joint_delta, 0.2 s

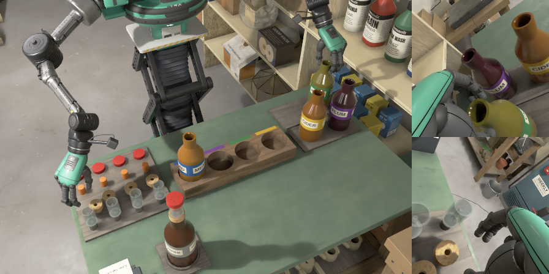R joints 50 62 -54 80 37 -69 70, 551 -493 83, -1 -1 -100, 66 -75 0, 48, tips 15 15 124, 24 79 125, 6 78 125, -10 40 66, -22 39 60. L joints 83 92 -87 115 -116 54 -138, 460 407 185, 0 -1 -100, -99 -16 0, 42, tips 15 -20 124, 24 -77 125, 6 -76 125, -10 -40 65, -21 -39 59. Torso joints 342. Base. Camera 1367 -437 1043, -65 27 -71, 41 91 -3

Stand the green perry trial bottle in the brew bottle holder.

R500500500500500500500501t500500500i500500500m500500500r500501500l500500500 L499499500500499500501506t500504501i500499500m500498500r500500501l500500501 B500500500
